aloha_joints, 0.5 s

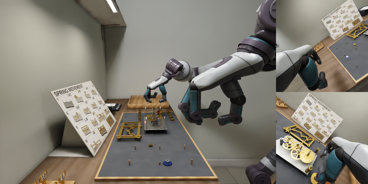R joints 86 51 -61 119 -139 81 -123, 718 -171 118, 4 -1 -100, 100 7 4, 26, tips 25 25 134, 25 89 135, 9 55 90. L joints 144 88 -113 118 75 -59 29, 637 474 211, 0 0 -100, -100 8 0, 19, tips 24 -31 133, 25 -85 135, 9 -55 93. Torso joints 428. Base. Camera 794 851 357, 3 -99 -16, -100 -2 -3
[2.511, 1.540, -1.977, 2.055, 1.308, -1.029, 0.506, 0.16, 0.024, -0.031, 0.133, 0.025, -0.085, 0.135, 0.009, -0.055, 0.093, 1.503, 0.888, -1.064, 2.083, -2.426, 1.414, -2.155, 0.22, 0.025, 0.025, 0.134, 0.025, 0.089, 0.135, 0.009, 0.055, 0.090, 0.428, 0.000, 0.000, 0.000]

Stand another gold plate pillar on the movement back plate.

[2.511, 1.540, -1.977, 2.055, 1.308, -1.029, 0.506, 0.16, 0.024, -0.030, 0.133, 0.026, -0.085, 0.135, 0.009, -0.054, 0.092, 1.520, 0.876, -1.053, 1.809, -2.350, 1.276, -2.314, 0.20, 0.024, 0.026, 0.134, 0.025, 0.089, 0.135, 0.009, 0.054, 0.093, 0.428, 0.000, 0.000, 0.000]
